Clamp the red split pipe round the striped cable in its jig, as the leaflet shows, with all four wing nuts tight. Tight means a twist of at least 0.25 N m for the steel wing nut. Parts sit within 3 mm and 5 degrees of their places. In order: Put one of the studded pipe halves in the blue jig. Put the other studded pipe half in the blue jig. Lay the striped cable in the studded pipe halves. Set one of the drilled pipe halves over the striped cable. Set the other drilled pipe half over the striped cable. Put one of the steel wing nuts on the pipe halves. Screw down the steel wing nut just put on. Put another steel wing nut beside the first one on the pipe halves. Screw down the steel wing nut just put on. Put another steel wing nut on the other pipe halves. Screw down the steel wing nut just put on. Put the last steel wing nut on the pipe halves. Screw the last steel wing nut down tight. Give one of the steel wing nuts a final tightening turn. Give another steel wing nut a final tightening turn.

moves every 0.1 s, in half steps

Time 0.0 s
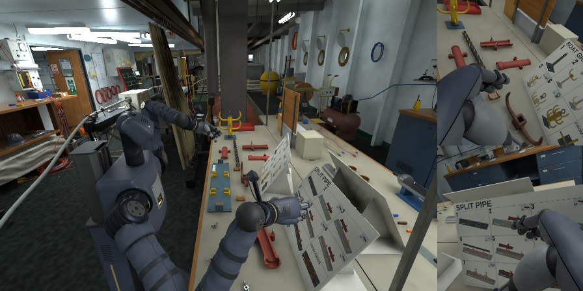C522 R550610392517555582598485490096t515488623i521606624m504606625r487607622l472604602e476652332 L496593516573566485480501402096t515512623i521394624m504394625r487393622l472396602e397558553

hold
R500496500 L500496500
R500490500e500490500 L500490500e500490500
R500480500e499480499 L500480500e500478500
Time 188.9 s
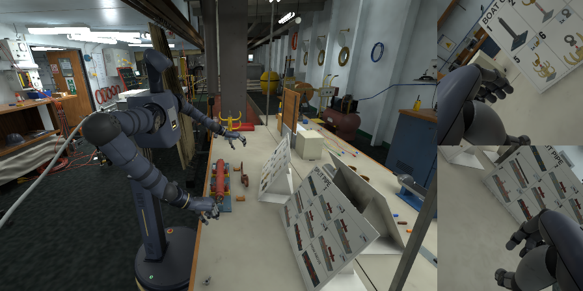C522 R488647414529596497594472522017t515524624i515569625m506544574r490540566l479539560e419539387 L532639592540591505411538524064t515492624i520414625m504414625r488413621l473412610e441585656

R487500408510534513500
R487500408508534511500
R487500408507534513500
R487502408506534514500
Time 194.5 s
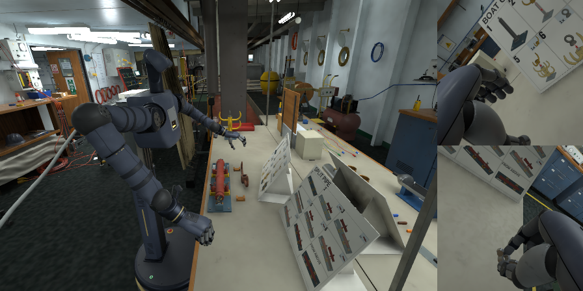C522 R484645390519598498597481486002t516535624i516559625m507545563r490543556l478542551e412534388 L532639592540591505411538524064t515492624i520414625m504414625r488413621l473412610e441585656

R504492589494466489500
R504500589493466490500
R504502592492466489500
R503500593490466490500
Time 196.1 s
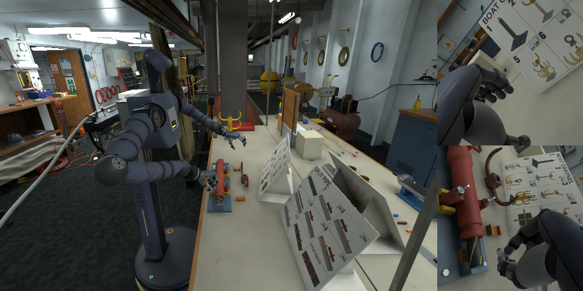C522 R488644470536593497558480579002t516535624i516559625m507545563r490543556l478542551e418573387 L532639592540591505411538524064t515492624i520414625m504414625r488413621l473412610e441585656

R504500595489464506500
R503500596489464506500
R503498593489464508500e586572541
R503498593489466508500e596562548
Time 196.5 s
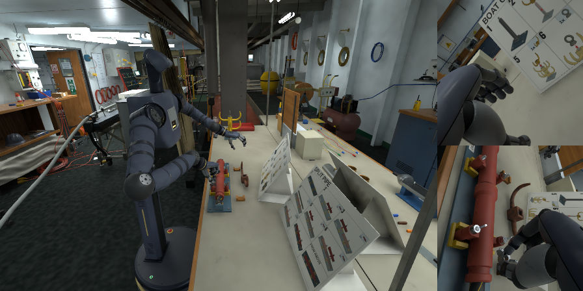C522 R489644491531595498536490593002t516535624i516559625m507545563r490543556l478542551e433591395 L532639592540591505411538524064t515492624i520414625m504414625r488413621l473412610e441585656

R504498592490466510500e599556559
R506500591492466511500e598548566
R506500591492466511500e598536572
R506498591493468510500
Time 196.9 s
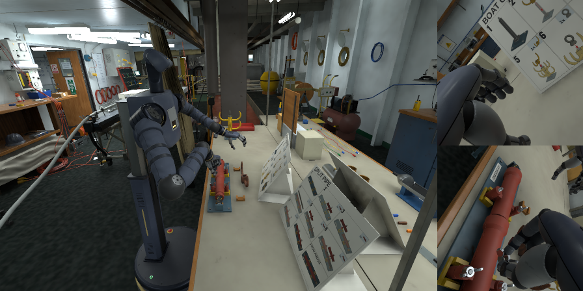C522 R490644511524597498511499599002t516535624i516559625m507545563r490543556l478542551e455602409 L532639592540591505411538524064t515492624i520414625m504414625r488413621l473412610e441585656

R506498591494468511500
R506498591494466514500
R507498589494466514500
R506500588496468513500
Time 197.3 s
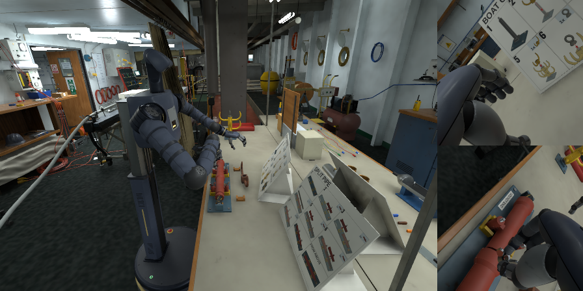C522 R491644531515599498485504599002t516535624i516559625m507545563r490543556l478542551e474605429 L532639592540591505411538524064t515492624i520414625m504414625r488413621l473412610e441585656

R506502588499468513500
R506504588500466514500
R504512581500468514500e542488591
R504524569500472511500e530490581
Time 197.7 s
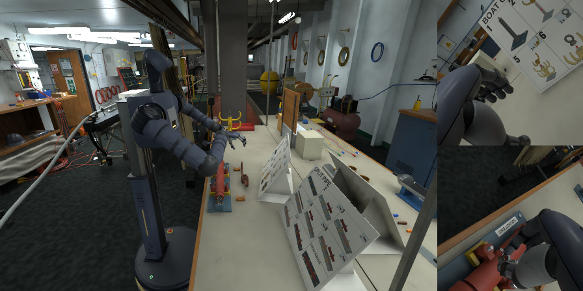C522 R491647550505600500461502592002t516535624i516559625m507545563r490543556l478542551e485603450 L532639592540591505411538524064t515492624i520414625m504414625r488413621l473412610e441585656

R504530547500478508500
R501532518501486507500
R499524501
R500512497500498500500
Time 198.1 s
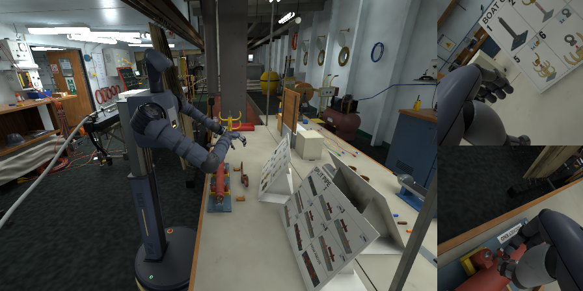C522 R492652554500600500452500588002t516535624i516559625m507545563r490543556l478542551e486604458 L532639592540591505411538524064t515492624i520414625m504414625r488413621l473412610e441585656

hold
hold
R500498500
R497500497
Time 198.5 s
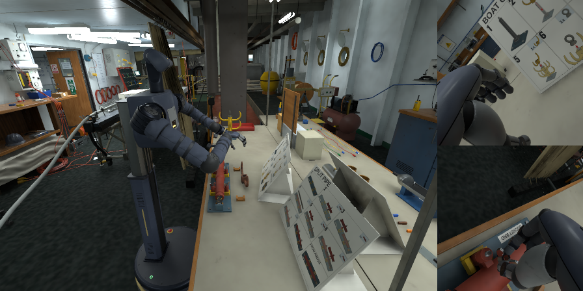C522 R492653554501600500452501588002t516535624i516559625m507545563r490543556l478542551e486604458 L532639592540591505411538524064t515492624i520414625m504414625r488413621l473412610e441585656

R493502496
R489504497
R490502499
R490502499
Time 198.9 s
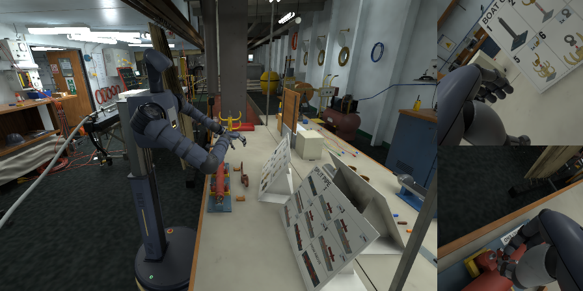C522 R490653553501600500452501588002t516535624i516559625m507545563r490543556l478542551e485605457 L532639592540591505411538524064t515492624i520414625m504414625r488413621l473412610e441585656

R489504497503500500500
R489504497
R489504497
R493506499
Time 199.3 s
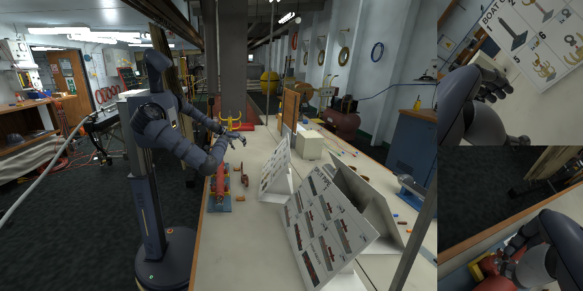C522 R487654553501600501452499588002t516535624i516559625m507545563r490543556l478542551e484606456 L532639592540591505411538524064t515492624i520414625m504414625r488413621l473412610e441585656

R499510499
R500512500
R500512500
R500508500
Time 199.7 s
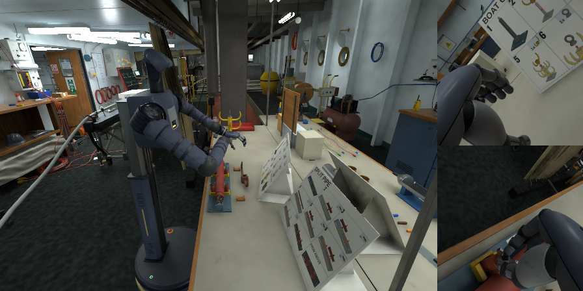C522 R487657553501600501452499588002t516535624i516559625m507545563r490543556l478542551e484607456 L532639592540591505411538524064t515492624i520414625m504414625r488413621l473412610e441585656

R500504500
hold
hold
Rt502511497
Rt501505499i501495499
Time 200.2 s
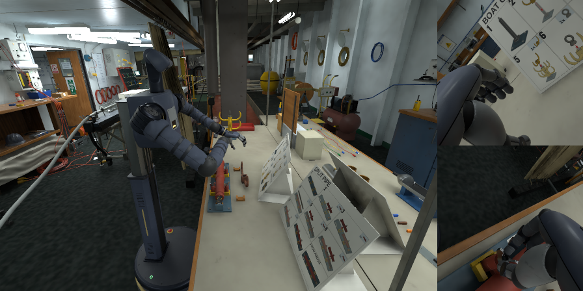C522 R487657553501600501452499588002t516535624i516559625m507545563r490543556l478542551e483607456 L532639592540591505411538524064t515492624i520414625m504414625r488413621l473412610e441585656

Rt500499500i500501500
Rt500499500i500502500
Rt500498500i499503500
Rt500497500i499504500
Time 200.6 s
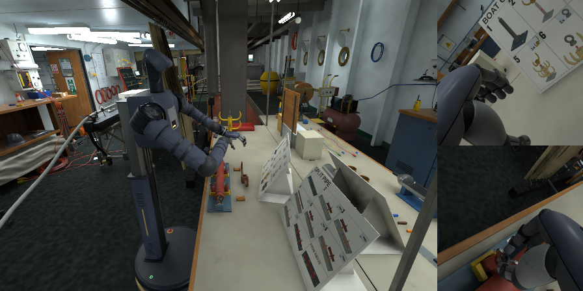C522 R487657553501600501452499588006t516532625i516562625m507545563r490543556l478542551e483607456 L532639592540591505411538524064t515492624i520414625m504414625r488413621l473412610e441585656

Rt500491500i499508500m500499503r500498502l500499502
Rt500487500i500511500r500499504l500499503
Rm500499508r500498507l501498506
Rl500499504
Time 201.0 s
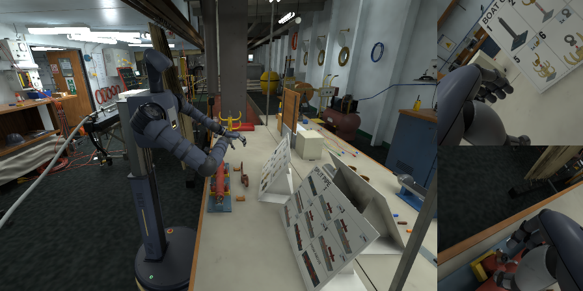C522 R487657553501600501452499588023t515520625i515573625m507544568r490541561l478540555e483607456 L532639592540591505411538524064t515492624i520414625m504414625r488413621l473412610e441585656

Ri500502500m500500506r500500504
Rm500500504r500500502l500500502
Rr500500502
R500496497496500499500r500500502
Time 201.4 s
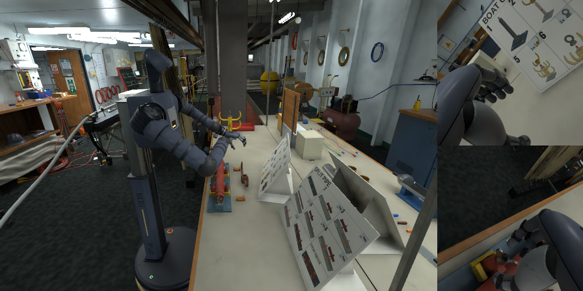C522 R487657553501600501452500588025t515519625i515574625m507544573r490541564l478540558e483607456 L532639592540591505411538524064t515492624i520414625m504414625r488413621l473412610e441585656

R500490494490500496500r500500502l501500501
R514488494492500497500l501500501
R535492496496500499500r500499501
R542498486l500499501
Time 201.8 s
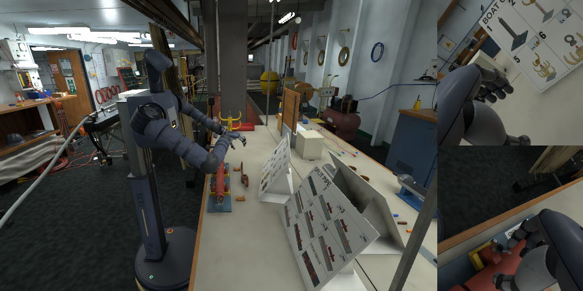C522 R492655552503600496452505588025t515519625i515574625m507544574r490540566l479540559e486604458 L532639592540591505411538524064t515492624i520414625m504414625r488413621l473412610e441585656

R535502467
R514502455
R489500452m500500501
R467500465i500496500
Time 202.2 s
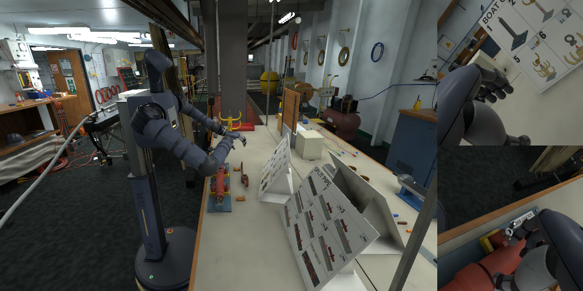C522 R494655543503600496452505588027t515519625i514577626m507544574r490540566l478539559e485604451 L532639592540591505411538524064t515492624i520414625m504414625r488413621l473412610e440585656

R453502484i501495500
R452502511i501496500
R462502535
R483500548
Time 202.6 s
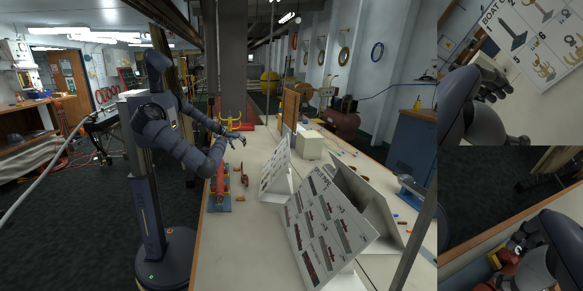C522 R486655546503600496452505588023t516519625i516569625m507544574r490540566l478539559e483606450 L532639592540591505411538524064t515492624i520414625m504414625r488413621l473412610e441585656

R510500549i500504500
R534500534i500505500e516488535
R548500511i499506500
R545500486i499505500
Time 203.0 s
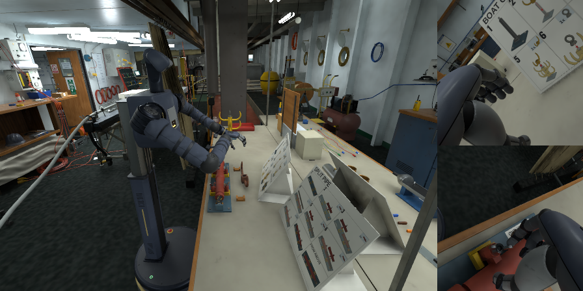C522 R493655552503600496452505587026t516519625i516576625m507544575r490540566l478539559e486604458 L532639592540591505411538524064t515492624i520414625m504414625r488413621l473412610e440585656

R534500463
R510500453i499498500
R484500453i500496500
R465502467i500494500
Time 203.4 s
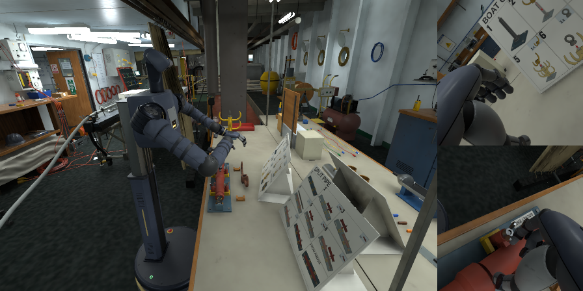C522 R493655543503600496452505588028t516519625i513580625m507544575r490540566l478539559e485603450 L532639592540591505411538524064t515492624i520414625m504414625r488413621l473412610e440585656

R452502489i501493500
R452502514i502494500
R463502537i502498500
R486502548
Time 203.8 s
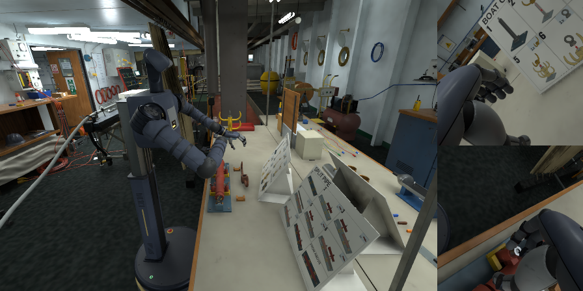C522 R485656547503600496452505588022t516519625i516569625m507544574r490540566l478539559e483605451 L532639592540591505411538524064t515492624i520414625m504414625r488413621l473412610e441585656

R514500548i500504501
R537500531i499505501
R548500508i499506501
R542500483i499504500
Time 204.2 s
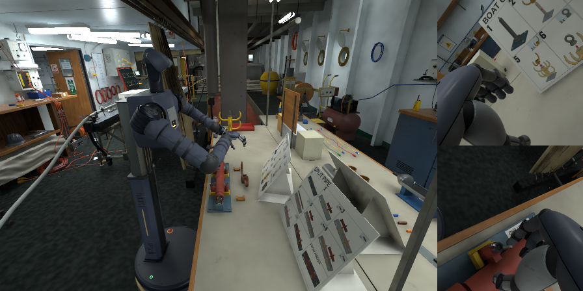C522 R493656551503600495452505587026t516519625i516576626m507544575r490540566l478539559e485605458 L532639592540591505411538524064t515492624i520414625m504414625r488413621l473412610e440585656

R531500460i499501499
R508500452
R483500455i499496499
R462502470i500494500
